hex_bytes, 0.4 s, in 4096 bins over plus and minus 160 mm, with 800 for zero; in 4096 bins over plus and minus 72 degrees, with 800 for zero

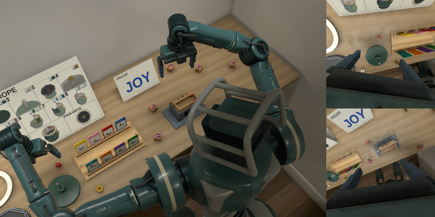R 38 928 781, 0 100 0, 93 0 37, 110. L -445 1067 484, 15 98 11, 96 -17 22, 110. Base. Camera 1242, -1 84 55, 100 1 0

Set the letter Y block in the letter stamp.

80080080080080080000094F8658468407C98E6000800800800
